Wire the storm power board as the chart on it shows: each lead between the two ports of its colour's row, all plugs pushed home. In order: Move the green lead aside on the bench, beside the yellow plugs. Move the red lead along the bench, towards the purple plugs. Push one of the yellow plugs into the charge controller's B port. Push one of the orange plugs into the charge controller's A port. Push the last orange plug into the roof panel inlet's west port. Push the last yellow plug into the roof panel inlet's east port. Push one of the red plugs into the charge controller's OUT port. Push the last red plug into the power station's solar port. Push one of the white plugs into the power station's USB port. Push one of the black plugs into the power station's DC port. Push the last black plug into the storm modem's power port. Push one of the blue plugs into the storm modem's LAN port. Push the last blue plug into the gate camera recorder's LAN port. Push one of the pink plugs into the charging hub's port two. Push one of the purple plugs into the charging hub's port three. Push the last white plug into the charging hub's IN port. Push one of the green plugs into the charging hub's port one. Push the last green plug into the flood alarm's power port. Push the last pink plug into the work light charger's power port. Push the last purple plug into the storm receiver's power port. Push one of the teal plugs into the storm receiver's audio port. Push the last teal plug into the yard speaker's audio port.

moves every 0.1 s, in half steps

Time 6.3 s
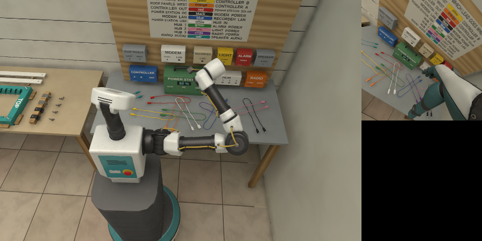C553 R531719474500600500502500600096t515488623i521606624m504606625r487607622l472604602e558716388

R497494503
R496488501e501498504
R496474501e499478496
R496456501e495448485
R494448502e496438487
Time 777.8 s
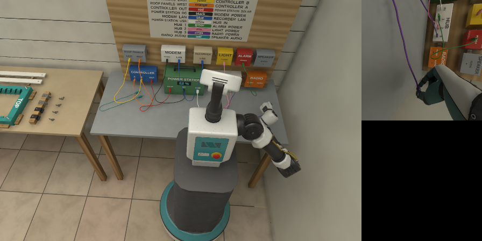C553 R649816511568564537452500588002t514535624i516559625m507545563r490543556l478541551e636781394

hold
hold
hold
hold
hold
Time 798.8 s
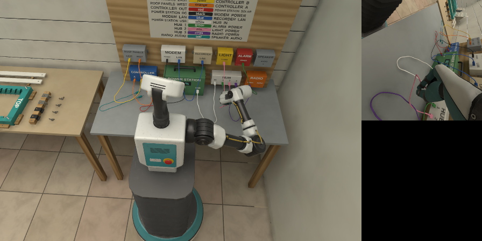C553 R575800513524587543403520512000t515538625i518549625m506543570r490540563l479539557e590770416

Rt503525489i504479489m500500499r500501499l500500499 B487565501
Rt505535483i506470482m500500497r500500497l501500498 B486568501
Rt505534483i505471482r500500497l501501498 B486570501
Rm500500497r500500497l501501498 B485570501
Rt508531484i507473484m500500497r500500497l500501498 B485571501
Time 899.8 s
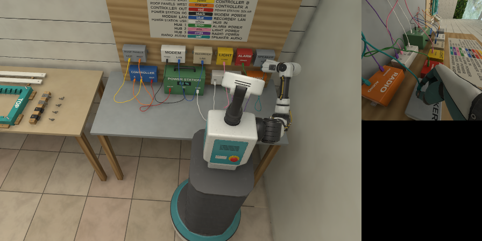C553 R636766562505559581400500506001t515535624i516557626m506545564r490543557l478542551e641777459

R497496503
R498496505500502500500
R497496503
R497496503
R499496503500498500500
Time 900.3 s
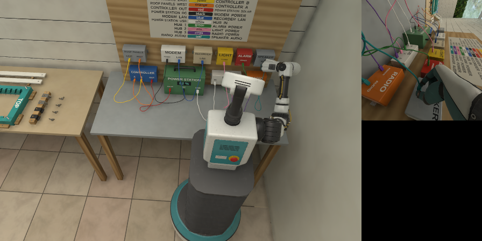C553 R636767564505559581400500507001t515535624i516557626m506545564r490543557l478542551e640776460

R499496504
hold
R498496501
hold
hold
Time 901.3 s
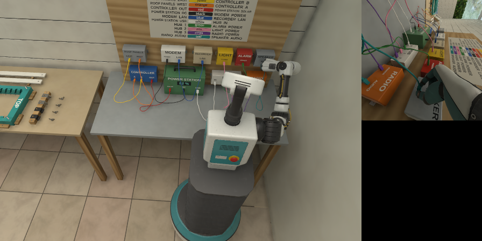C553 R636766564505559581400500506001t515535624i516557626m506545564r490543557l478542551e640775461

R499496504500496500500
Rt501511497i502489497
R499496503t501512496i502488496m500500499r500500499
Rt501514495i502486495
Rt502516495i503484494
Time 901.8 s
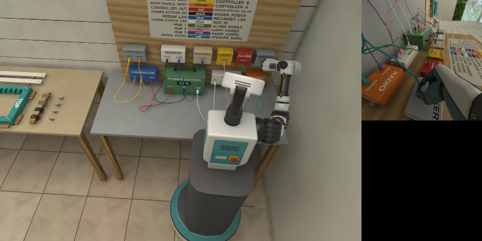C553 R637766565503559580400499504001t515535624i516557626m506545563r490543556l478542551e640774462

Rt502517494i503483493
Rt502518494i503482493
hold
hold
R498498505499498498500t504526489i505474488
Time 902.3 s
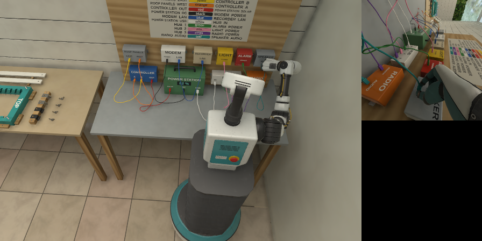C553 R637766565503559580400499504000t514535624i516556626m506545563r490543556l478542551e640774462

R496500508t505531485i506469484
R497498510500498500500t505532485
R498498511i506468483
R498496513i506468483
R497498516
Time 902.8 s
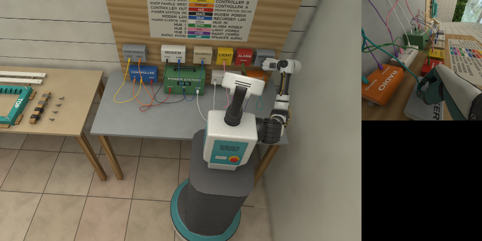C553 R637767566502560580400500502000t515536624i517556626m506545563r490543556l478542551e639773464

R498498518500498500500
R499498522
hold
hold
hold
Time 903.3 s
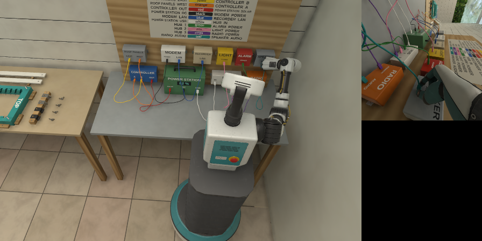C553 R637766568501560580400500501000t516536624i517556626m506545563r490543556l478542551e638771466

hold
R498500511502500499500
hold
hold
hold
R497500503500500500500
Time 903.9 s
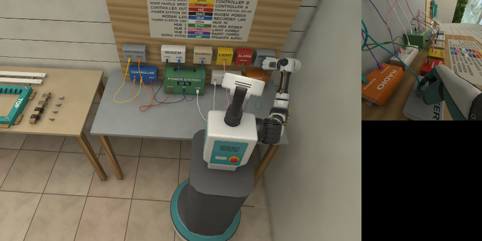C553 R637766568501560580400500501000t516536624i517556626m506545563r490543556l478542551e638771466

hold
hold
R498498505
R498498501
hold
R498498501
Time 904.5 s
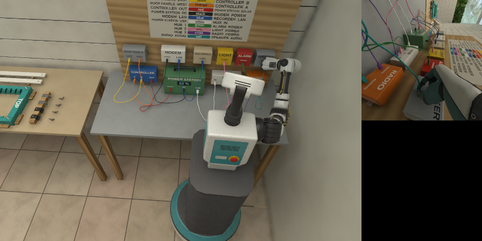C553 R637766568500560580400500501000t515536624i517556626m506545563r490543556l478542551e638772465

hold
hold
R497496499
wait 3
Rt503521492i504478490
Rt501505498i501494498
Rt500498500i500501500
Rt500496500i500503500
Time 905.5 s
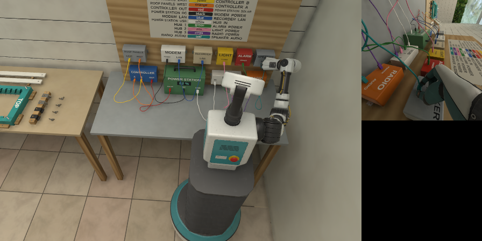C553 R637766568501560580400500501001t515535624i516558626m506545563r490543556l478542551e639772465

Rt500494500i499507499m500500501r500500501l500500501
Rt500491500i499509499m500499505r500499502l500498503
Rt500495500m500499504r500498506l500499503
Ri499503500m500499507r500499504l501498505
R499492490i500499500m500500504l500500503
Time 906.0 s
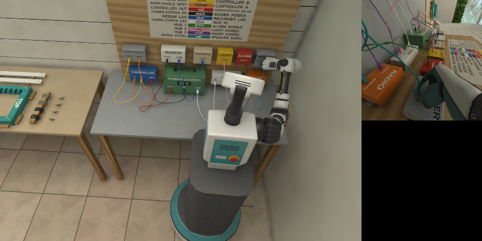C553 R637766568500560580400500501013t515527624i515567625m507544568r490541561l478540555e639772465

R502482474502504499500m500501504r500500502l500500503
R503468454502508499500m500500502l500500502
R498456429500514500500m500500502r500500502
R486448412497522499500m500500502r500500502
R468448403499534498500m500500502r500500502l501500501
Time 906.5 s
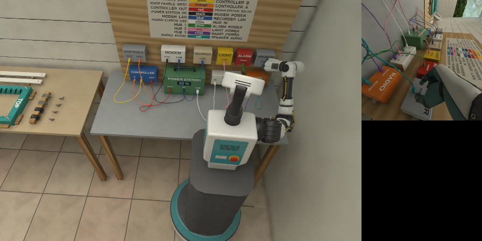C553 R637759555509560580401500511012t515527624i515566625m507544572r490541564l478540558e646776455

R454452410500544500500t500496500i500504500
R450460424502548499500r500499501l500499501
R454466442503546501500t501493500i500508500r500499501l500499501
R464476457501538502500
R475484471499528503500t500496500
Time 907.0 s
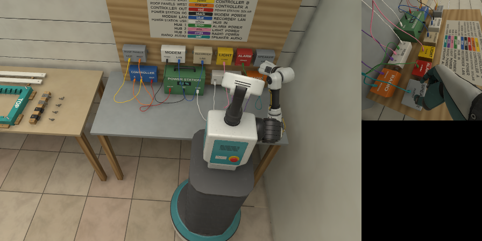C553 R628750537536559572411500545022t515521624i515573625m507544574r490540566l479539560e631787454

R488492483m500500501
hold
hold
hold
hold
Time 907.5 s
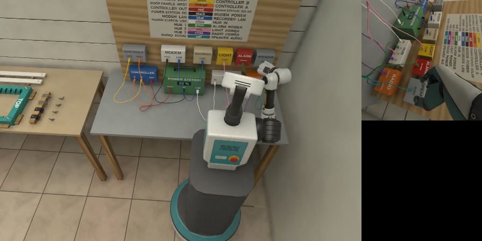C553 R628750535541559569414499551025t515519624i515574625m507544574r490540566l479539560e625788457

hold
hold
hold
hold
R496496499
hold
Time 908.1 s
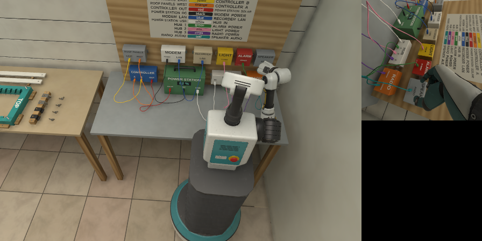C553 R627749535541559569414500551025t515519624i515574625m507544574r490540566l479539560e624788457

hold
hold
E504500
E524497
E555493
E589487
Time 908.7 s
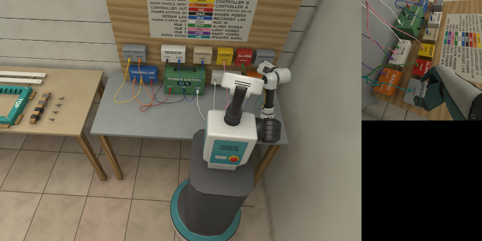C553 R627749535541559569414500551025t515519624i515574625m507544574r490540566l479539560e624788457

E614484
E624482
E615484
E588487
hold
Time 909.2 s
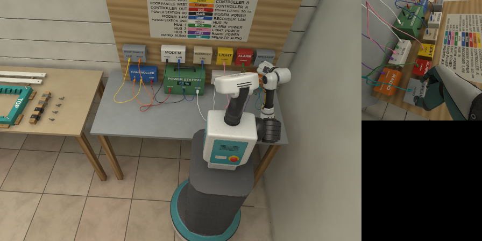C553 R627749535541559569414500551025t515519624i515574625m507544574r490540566l479539560e624788457

hold
hold
hold
hold
hold
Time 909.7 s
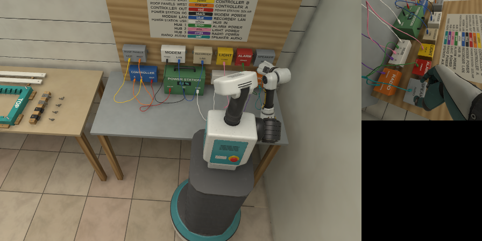C553 R627749535541559569414500551025t515519624i515574625m507544574r490540566l479539560e624788457

hold
hold
hold
hold
hold
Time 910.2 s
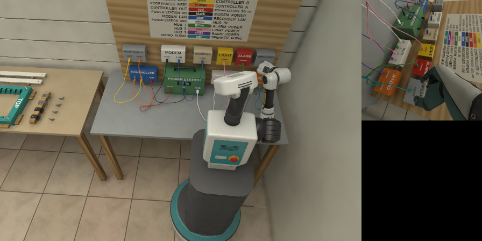C553 R627749535541559569414500551025t515519624i515574625m507544574r490540566l479539560e624788457

done
